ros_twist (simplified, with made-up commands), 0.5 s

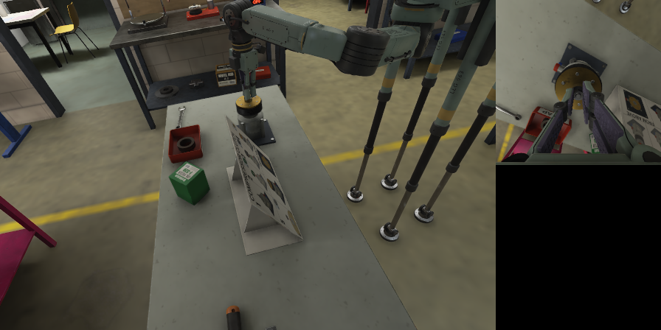R 735 -146 188, 1 0 -100, -29 96 0, 14. Base. Camera 984 651 638, -18 -70 -69, -93 35 -11

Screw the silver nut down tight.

twist: {linear: {x: 0.000, y: 0.000, z: 0.000}, angular: {x: 0.00, y: 0.00, z: 0.00}}
gripper: {position: 0.034}
cmd_vel: {linear: {x: 0.000, y: 0.000}, angular: {z: 0.000}}
